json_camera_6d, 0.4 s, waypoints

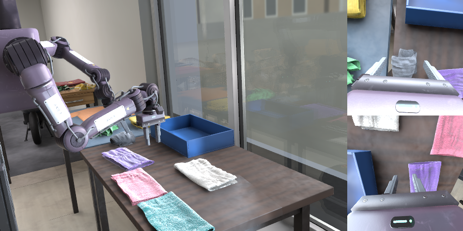R -86 105 1446, 8 97 25, -81 21 -55, 40. L -248 61 1724, 40 83 38, 45 18 -87, 103. Base. Camera 544, -8 -97 -25
{"right": {"position": [-0.086, 0.105, 1.446], "rotation": [0.583, 0.154, -0.798, -0.809, 0.207, -0.551], "gripper": 0.040}, "left": {"position": [-0.248, 0.061, 1.724], "rotation": [0.798, -0.520, 0.303, 0.452, 0.184, -0.873], "gripper": 0.103}, "base": [0.000, 0.000, 0.000]}

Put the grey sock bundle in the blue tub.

{"right": {"position": [-0.086, 0.105, 1.446], "rotation": [0.583, 0.154, -0.798, -0.809, 0.206, -0.551], "gripper": 0.040}, "left": {"position": [-0.234, 0.116, 1.744], "rotation": [0.777, -0.562, 0.283, 0.452, 0.187, -0.872], "gripper": 0.103}, "base": [0.000, 0.000, 0.000]}
